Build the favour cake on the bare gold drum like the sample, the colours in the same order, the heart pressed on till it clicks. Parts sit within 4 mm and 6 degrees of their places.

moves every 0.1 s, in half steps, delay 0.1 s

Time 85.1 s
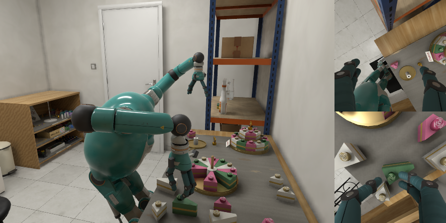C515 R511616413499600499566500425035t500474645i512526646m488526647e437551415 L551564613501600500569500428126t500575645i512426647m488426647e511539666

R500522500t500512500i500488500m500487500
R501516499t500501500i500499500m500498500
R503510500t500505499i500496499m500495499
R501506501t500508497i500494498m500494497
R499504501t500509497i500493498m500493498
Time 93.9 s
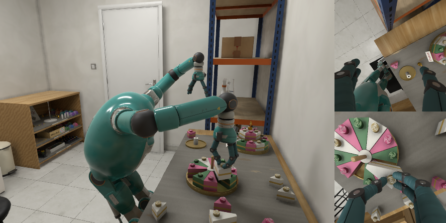C515 R554603437499600499572500430011t500485645i512513646m488514646e483556418 L551564613501600500569500428126t500575645i512426647m488426647e511539666

hold
hold
R500512500500498500500
R500526500499496501500
R500540503
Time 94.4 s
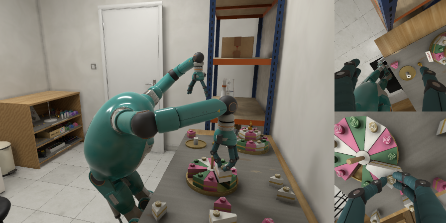C515 R554606438499600499572500431011t500485645i512513646m488514646e483557418 L551564613501600500569500428126t500575645i512426647m488426647e511539666

R500546503499498501500
R497536506
R497520509
R497510509
R499508507
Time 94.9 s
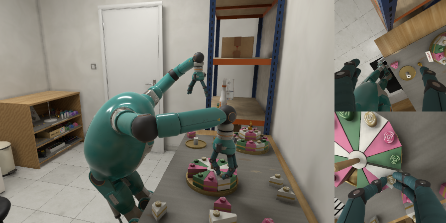C515 R554615439498600498573500432011t500485645i512513646m488514646e484560418 L551564613501600500569500428126t500575645i512426647m488426647e511539666

R500508503
R500510500
R500510500
R500508500
hold
